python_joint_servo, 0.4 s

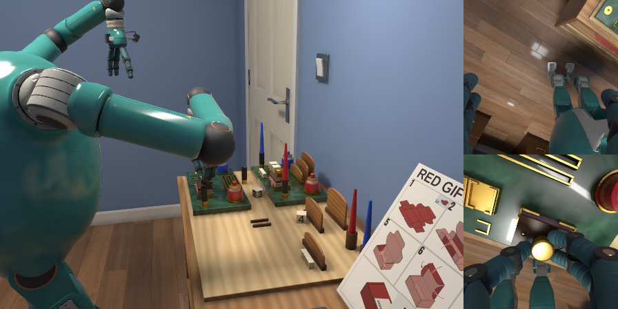R joints 62 45 -50 108 72 -101 162, 420 -139 93, 0 1 -100, -7 -100 -1, 16, tips 0 -17 145, 12 15 146, -12 17 147. L joints 97 79 -50 112 -63 112 -27, 358 254 383, 0 -1 -100, 0 -100 1, 126, tips 0 75 145, 12 -74 147, -12 -74 147. Torso joints 485. Base. Camera -181 -1047 507, 59 75 -31, 78 -62 -3
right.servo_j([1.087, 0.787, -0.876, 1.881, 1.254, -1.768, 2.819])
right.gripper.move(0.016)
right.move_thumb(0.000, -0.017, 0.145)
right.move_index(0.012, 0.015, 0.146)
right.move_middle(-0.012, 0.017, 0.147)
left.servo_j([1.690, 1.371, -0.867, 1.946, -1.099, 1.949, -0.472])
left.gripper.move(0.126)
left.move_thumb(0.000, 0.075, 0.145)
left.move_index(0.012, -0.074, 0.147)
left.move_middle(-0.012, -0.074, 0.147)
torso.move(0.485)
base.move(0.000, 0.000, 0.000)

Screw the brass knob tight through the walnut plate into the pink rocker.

right.servo_j([1.132, 0.821, -0.942, 1.884, 1.297, -1.717, 2.045])
right.gripper.move(0.025)
right.move_thumb(0.000, -0.023, 0.146)
right.move_index(0.012, 0.021, 0.146)
right.move_middle(-0.012, 0.022, 0.147)
